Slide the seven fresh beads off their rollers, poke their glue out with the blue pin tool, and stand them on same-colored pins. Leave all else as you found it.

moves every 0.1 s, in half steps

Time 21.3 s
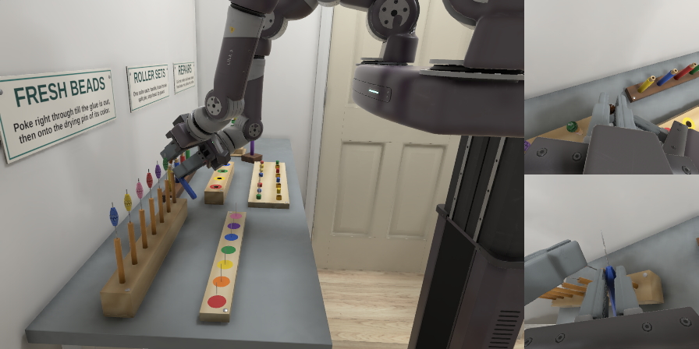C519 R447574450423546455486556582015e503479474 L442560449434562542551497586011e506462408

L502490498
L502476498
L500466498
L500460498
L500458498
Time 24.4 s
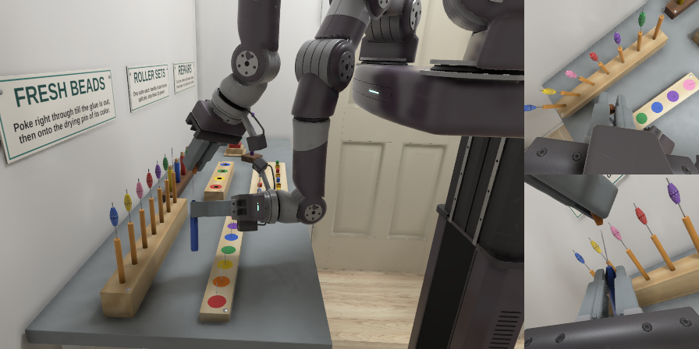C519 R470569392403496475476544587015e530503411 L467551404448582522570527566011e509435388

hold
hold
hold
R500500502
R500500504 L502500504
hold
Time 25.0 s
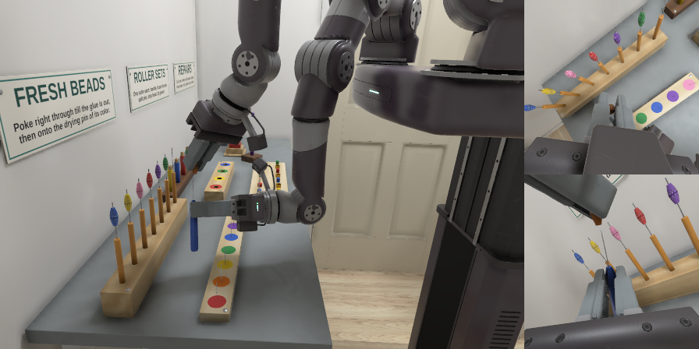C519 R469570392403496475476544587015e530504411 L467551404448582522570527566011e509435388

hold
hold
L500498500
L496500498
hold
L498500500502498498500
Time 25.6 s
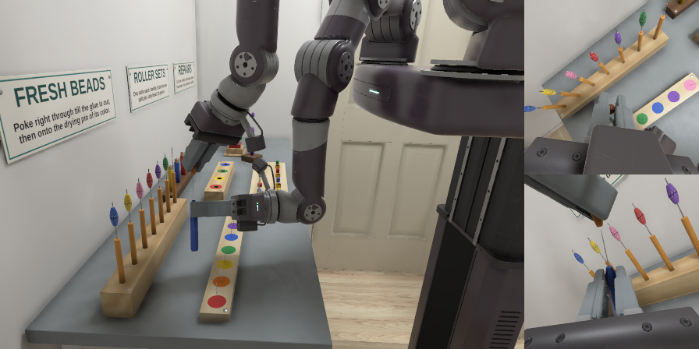C519 R469570392403496475476544587015e529503411 L466551404448582522570527567011e509436387

hold
L500500500500500500500
L502500500
L502500500
L502502500
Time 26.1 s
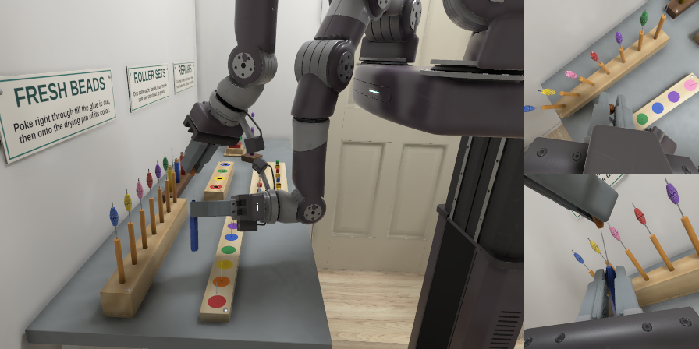C519 R470570392403496475476544587015e529503411 L466552404448583522570526567011e508436387

L502504498
L504504498
hold
L504502500
hold
R502498502500500502500
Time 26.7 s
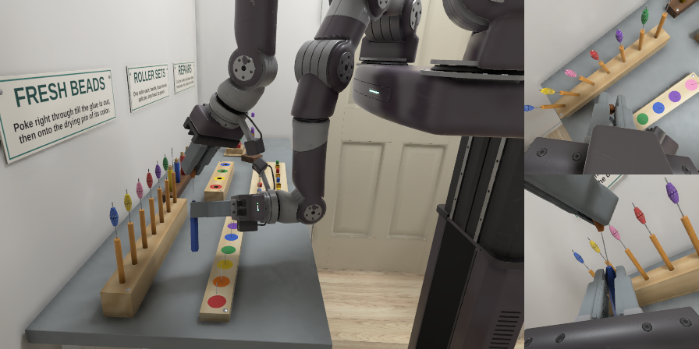C519 R470570392403496475476544587015e529504411 L466553403448583522570526567011e508437387

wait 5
L502500500
hold
L502500500
L502500500
hold
L502502500
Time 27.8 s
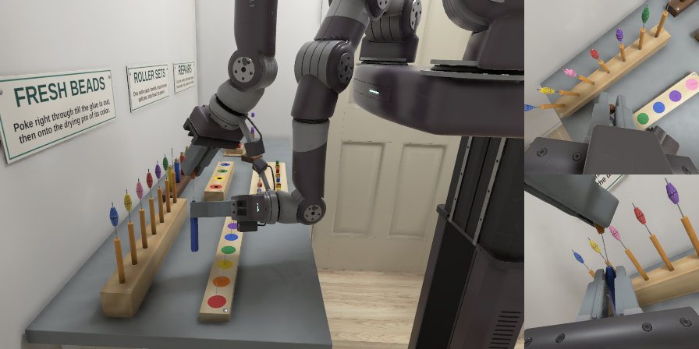C519 R470570393403496475476544587015e530504411 L466553403448583522570526567011e507437387

hold
hold
L504502500
R502496500
L504502498
hold
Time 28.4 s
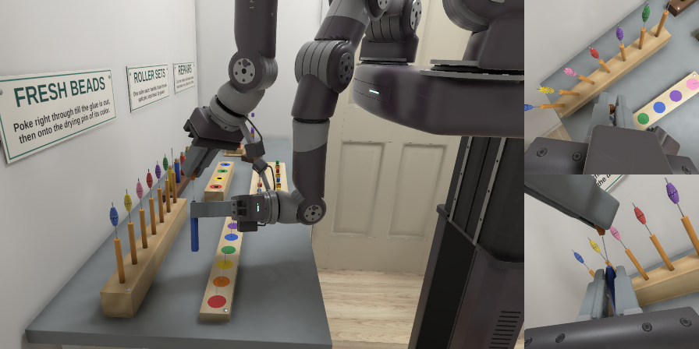C519 R470570392403496475476544587015e530504411 L466554403448583522570526567011e507438387

L502502500
L502502500
L502502500
L504502500
L504502500
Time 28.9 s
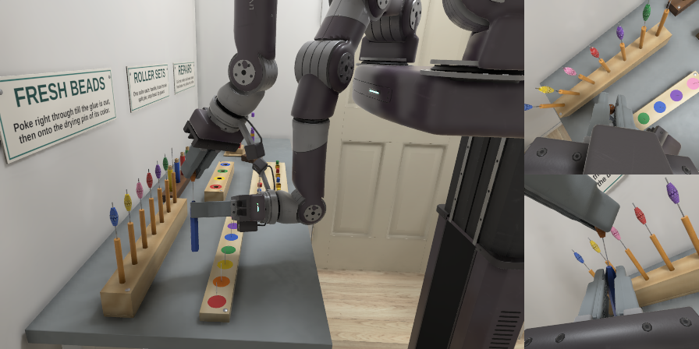C519 R470570392403496475476544587015e530504411 L466554402448583522570526567011e507438387

hold
L502502500
L502502500
L502502500
L502502500
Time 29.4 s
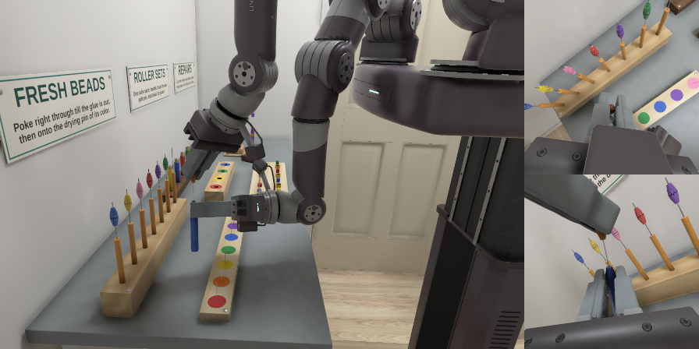C519 R470570392403496475476544587015e530504411 L466555402448583522570526567011e507439387

L502502500
hold
L502502500
hold
L502502500
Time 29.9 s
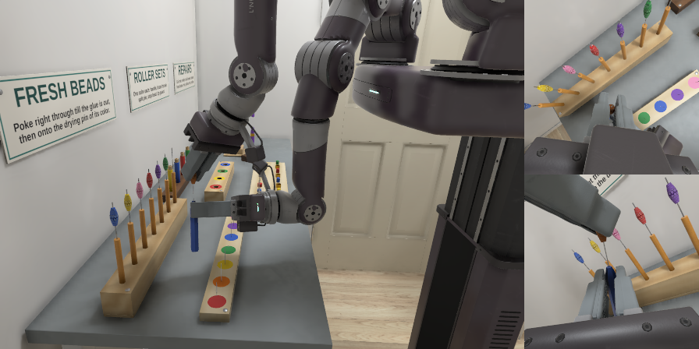C519 R470570392403496475476544587015e530504411 L466555402448583522570526567011e506439387

hold
L502502500
hold
L502502500
hold
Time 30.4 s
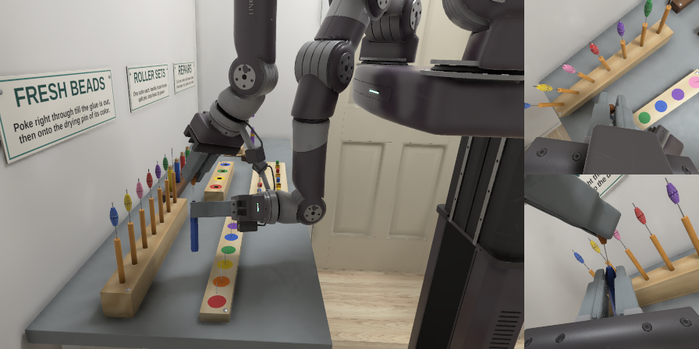C519 R470570392403496475476544587015e530504411 L466556402448583522570526567011e506440386

L502502500
hold
L502500500
L502502500
hold
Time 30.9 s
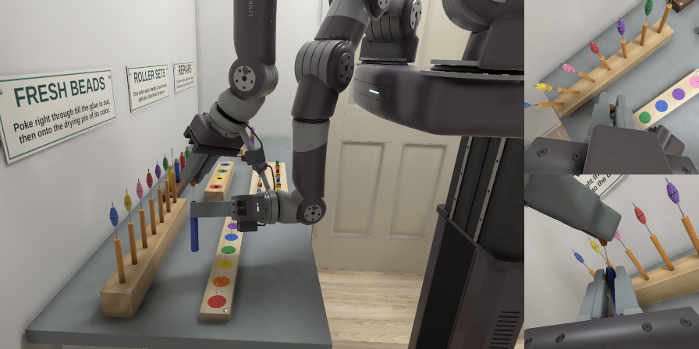C519 R470570392403496475476544587015e530504411 L466557401448583522570526567011e506440386

L502502500
hold
L502502500
hold
L502502500
hold
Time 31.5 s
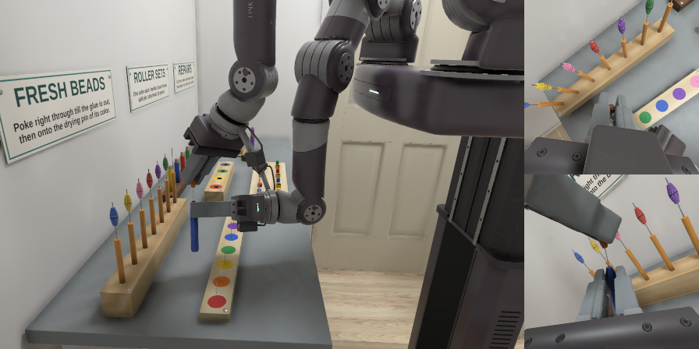C519 R470570392403496475476544587015e530504411 L466557401448583522570526567011e505441386

L502502500
hold
L502502500
hold
hold
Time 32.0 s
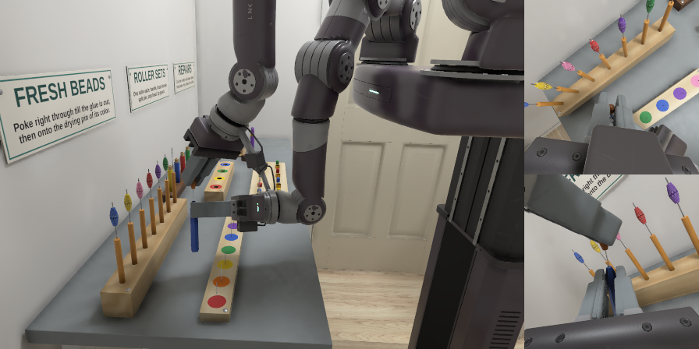C519 R470570392403496475476544587014e530504411 L466558401448583522570526567011e505441386

L502500500
L502502500
hold
L502502500
hold
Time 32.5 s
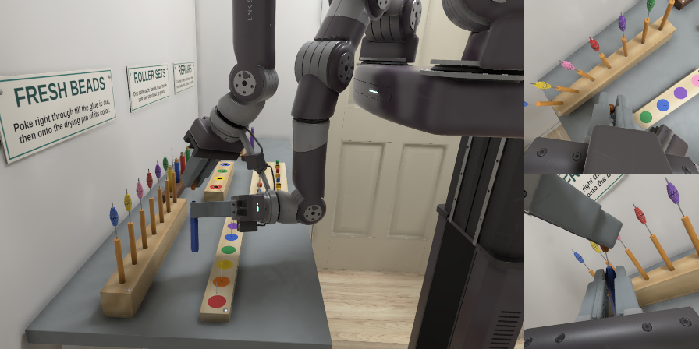C519 R470570392403496475476544587014e530504411 L467558401448583522570526567011e505442386

L502500500
L502500500
L504502500
hold
L502502500
L502502500
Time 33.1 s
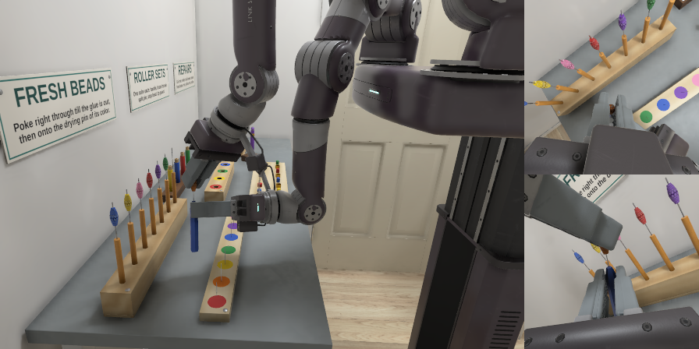C519 R470570392403496475476544587014e530504411 L467559400448583522570526567011e505442386

L502502498
L502504498
L504504498
L504504498
hold
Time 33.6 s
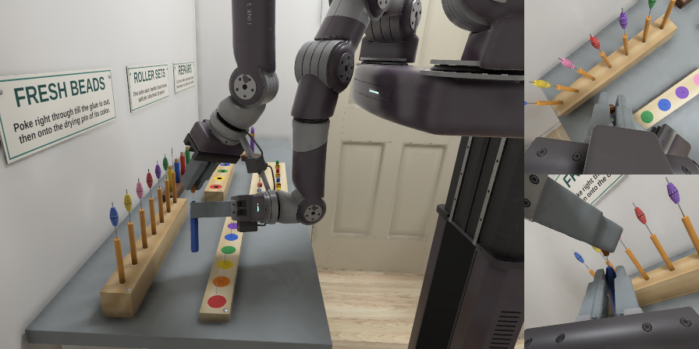C519 R470570392403496475476544587014e530504411 L467559400448582522570526567011e504443385

hold
hold
L503492506
L501482510
L500470514
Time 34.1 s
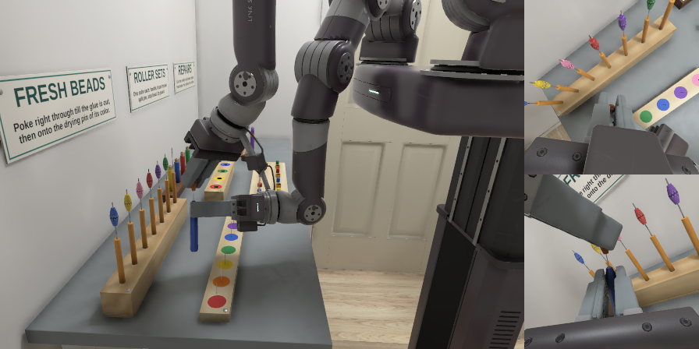C519 R470570392403495475476544587014e530504411 L467558401448583522570526567011e505442386

L500462518
L500458520
L500458518
L507458511
R500498504 L516464498
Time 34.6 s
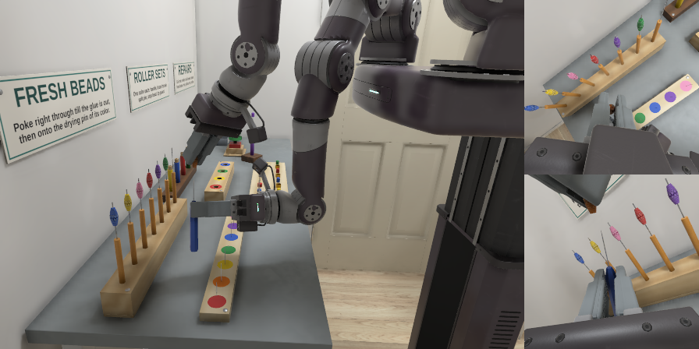C519 R470570392403495475476544587014e530504411 L467547405448583522570526567011e511433387

R502498516500500498500 L527486473506494503500
R503500528497502494500 L535514450511488505500
R504502540497502492500 L537540434515482506500
R501500548497502492500e489494509 L536556424517480508500e444576450
R502500552497502492500 L534564424519478508500e443594436
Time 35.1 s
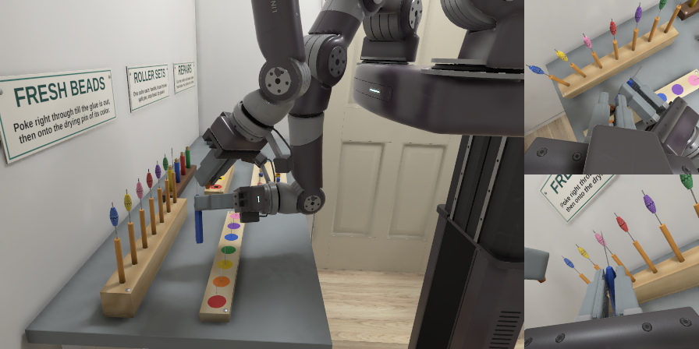C519 R470570402403500476479546586014e526501415 L476555389441577524559521578011e505439379

R501500550497502492500 L533564430519476510500e452606429
R504500538497502494500 L529564451521474510500e462612446
R502498522 L523560473521474512500
R503498510 L515560494523474512500
L511558505523474512500
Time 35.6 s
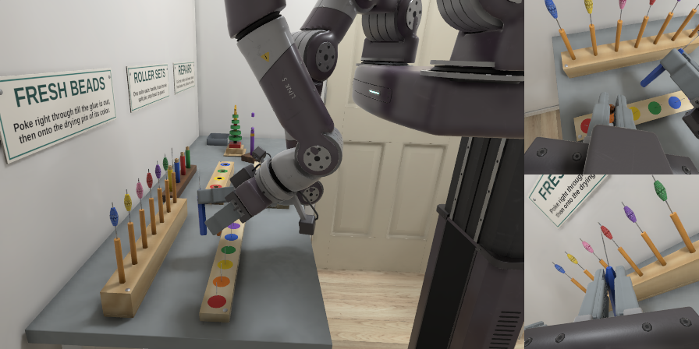C519 R470570408403504477482548586014e523500419 L481572380429566524538507592011e496468368

L507558509519478508500
L505552508513484507500
L505542506506490503500
L504528502
L502514502500500500500
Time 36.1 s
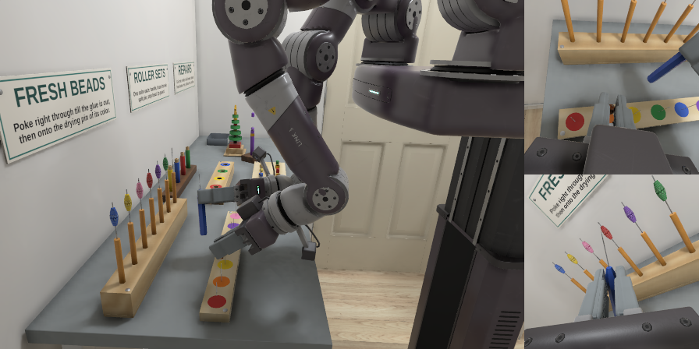C519 R470570408403504477482548586014e523500419 L482583381424561522528500596011e497486372

hold
hold
hold
L500500502
L500502500
L500504500
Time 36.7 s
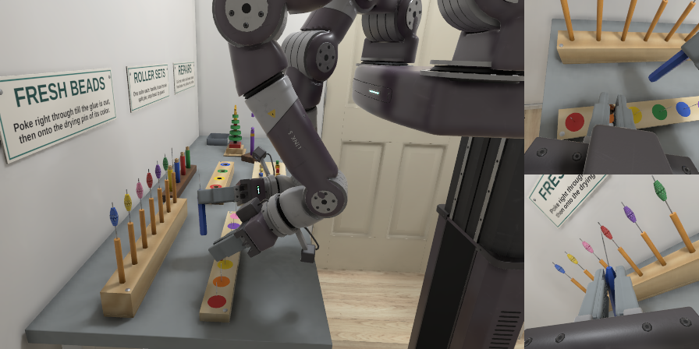C519 R470570408403504477482548586014e523500419 L481584381424561522528500596011e497486372

L502506502
L502508502
L502508502
L502506500
L502504500
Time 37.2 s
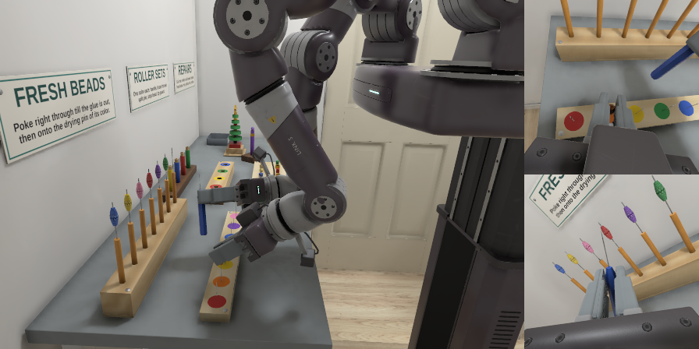C519 R470570408403504477482548586014e523500419 L481586381424561522528500596011e498488372

hold
L502500502
hold
hold
L502510502
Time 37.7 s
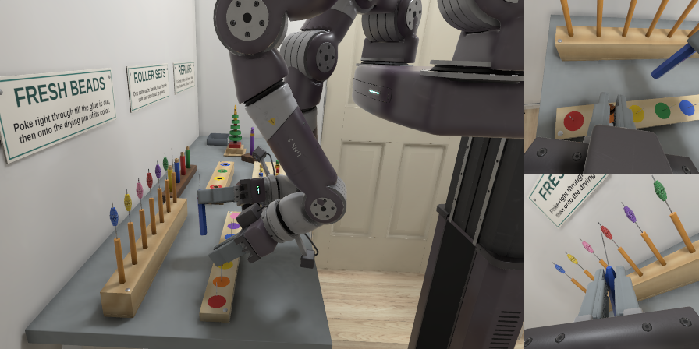C519 R470570408403504477482548586014e523500419 L481587381424561522528500596011e498489372

L502522500
L502532500
L502536502
L502528502
L502514500
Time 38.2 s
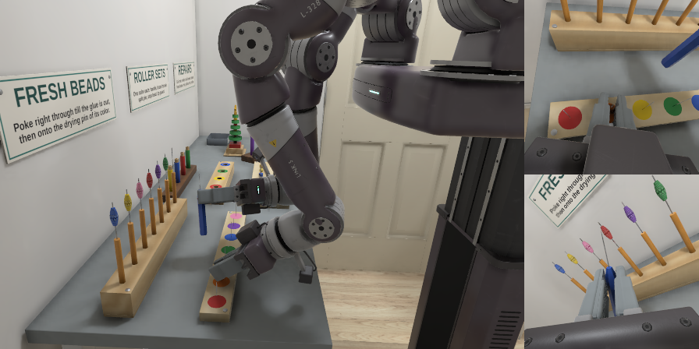C519 R470570408403504477482548586014e523500419 L481595381424561522528500596011e499496372

L502506500
L502500502500500500514
L502498502
hold
hold
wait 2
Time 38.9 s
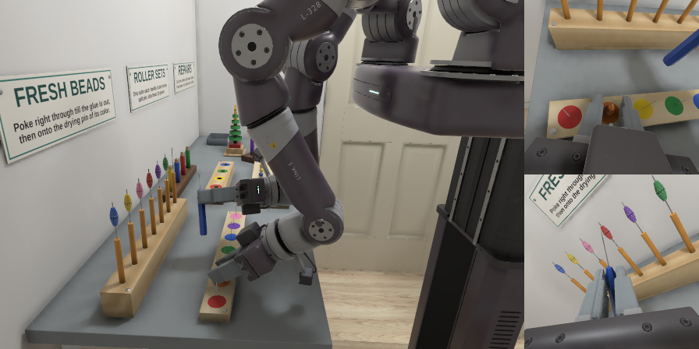C519 R470570408403504477482548586014e523500419 L481596381424561522528500596025e499497372

L502482502
R500498502 L500464502
R501498508500500496500 L497444508
R500498516499498494500 L490432521500504500500
R495500531501494488500 L477434545500508500500
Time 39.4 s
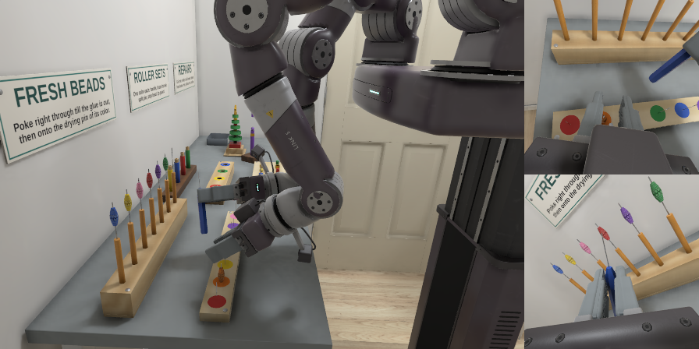C519 R469570410403507476482549585014e522498420 L480583384425562523530500595025e498487374

R491500547500490482500 L461446569500510500500
R490500559500488478500 L453452584502512500500
R491500563499486476500 L450454592502514500500
R493500563499486476500 L450456592502514500500
R493500561499486476500 L449456590502514498500
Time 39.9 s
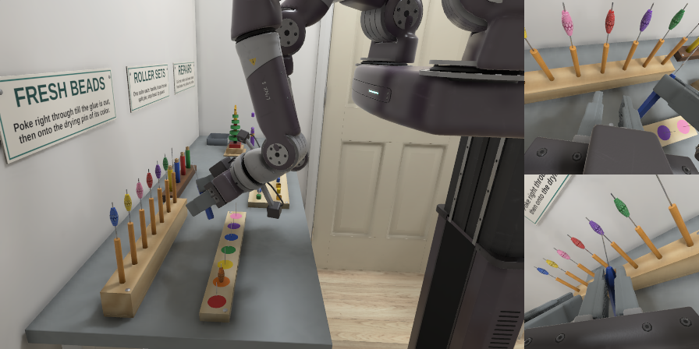C519 R466571425410526466483552583014e510489441 L467572406428562532540499592025e500469390

R493500561499486476500 L449456590502514498500
R490500559499486474500 L449456590502514500500
R488500556499486476500 L451458586502514500500
R483502548500488480500 L454462577502512500500
R472506523500492486500 L462472554500508500500
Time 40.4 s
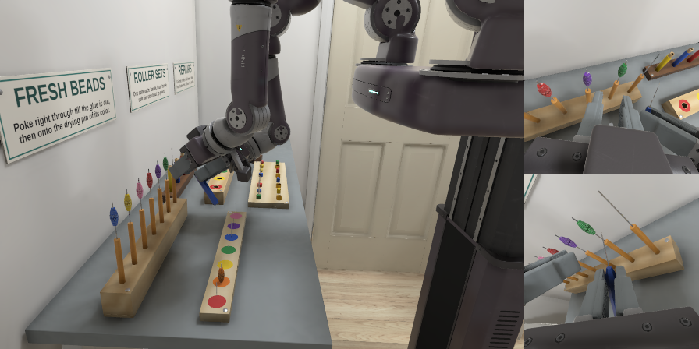C519 R462572440421543456485556581014e505478465 L453561429433562541550498586025e504458399

R462510498501496490500 L469482534500506500500
R464510482 L479492514
R472508481 L488496503
R487504489
R498500496 L502498500
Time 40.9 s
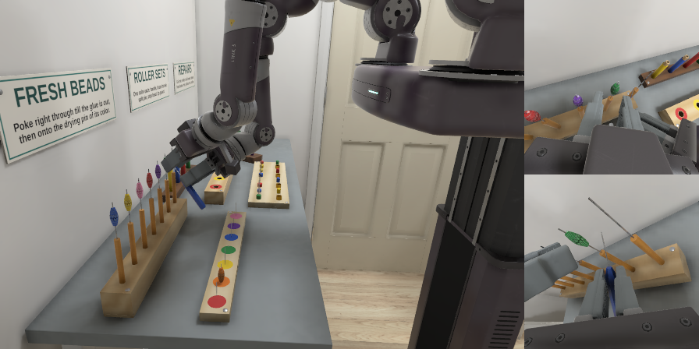C519 R455574437423546455486556581014e504479464 L449560432434562542552498585025e504457400

hold
hold
hold
hold
R502498496 L502498496
R502496496 L501498494
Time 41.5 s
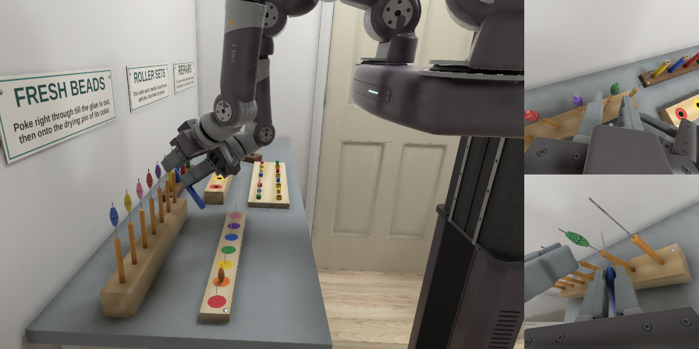C519 R455574437423546455486556581014e504479464 L449560432434562542552498585025e504457400

hold
hold
hold
R488498499500498500500 L491498507
R474498501 L479500512
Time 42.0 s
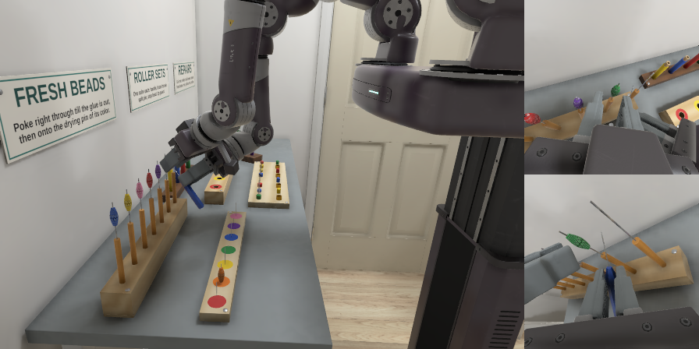C519 R453574437424546454485557581014e503479464 L448560433434562542552498585025e504458399

R468498499 L474500517
R470500497 L473498515500500498500
R477498494 L481498510
R487498493 L489496505
R495496494 L496496502
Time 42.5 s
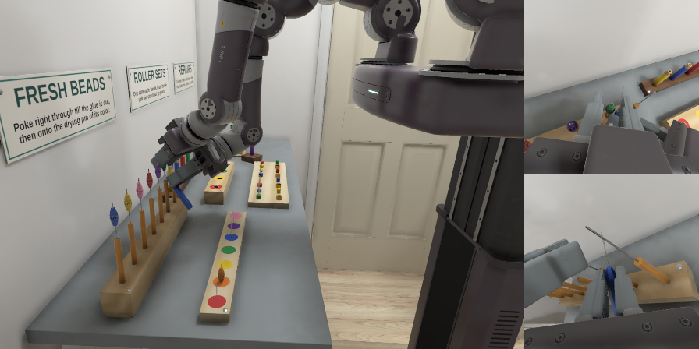C519 R447574436424546454485557581014e502479463 L442560436434563542552497585025e503460400

hold
hold
L502500498500500500475
hold
R498498496
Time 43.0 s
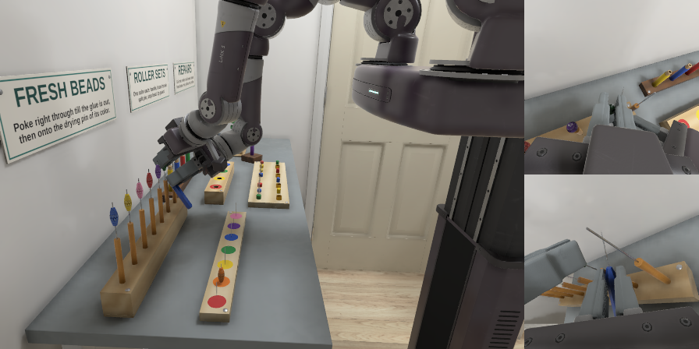C519 R447574436424546454485557581014e502479463 L442560436434563542552497585011e503460400

hold
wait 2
L502490498
L502482498
L502470498
L502464498
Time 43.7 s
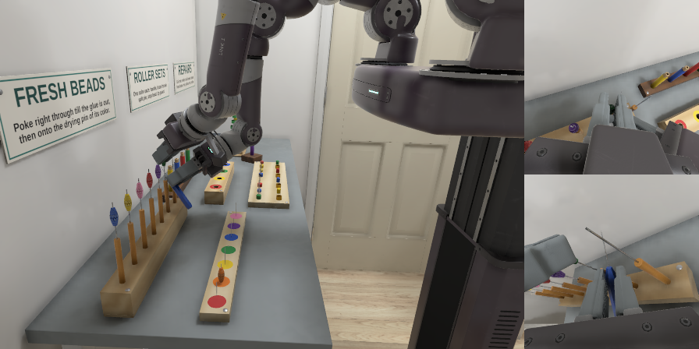C519 R447574436424546454485557581014e502479463 L442556436434563542552497585011e503457400

L502460498
L502462498
L502466498
L502472498
L500482498
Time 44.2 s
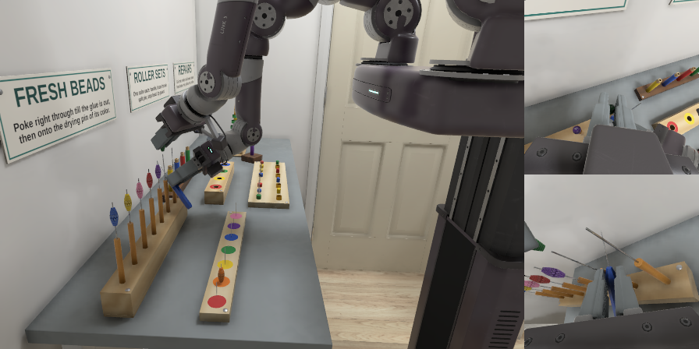C519 R447574436424546454485557581014e502479463 L442548436434563542552497585011e505449398

hold
hold
hold
R514498496 L512496497
R532498497 L522494496
R556496494500500504500 L533492492
